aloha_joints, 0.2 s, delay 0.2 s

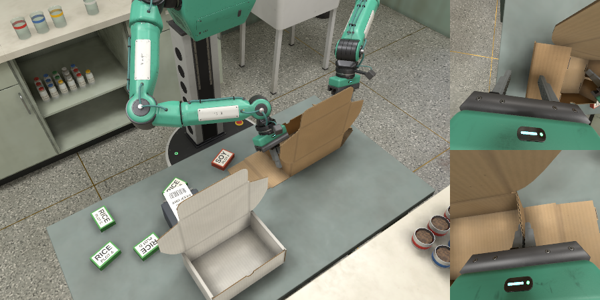R joints 53 32 -74 99 28 -73 65, 655 -117 23, 56 3 -83, 5 -100 0, 2. L joints 75 47 -91 104 69 -60 63, 620 179 88, 30 -24 -92, 0 -97 25, 60. Torso joints 677. Base. Camera 1301 -702 1048, -58 34 -74, 54 84 -5
[1.311, 0.817, -1.587, 1.815, 1.197, -1.051, 1.103, 0.54, 0.921, 0.555, -1.291, 1.725, 0.496, -1.280, 1.127, 0.02, 0.677, 0.000, 0.000, 0.000]

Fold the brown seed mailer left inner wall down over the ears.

[1.284, 0.739, -1.608, 1.882, 0.923, -1.036, 1.355, 0.55, 0.906, 0.555, -1.297, 1.712, 0.481, -1.250, 1.130, 0.00, 0.678, 0.000, 0.000, 0.000]
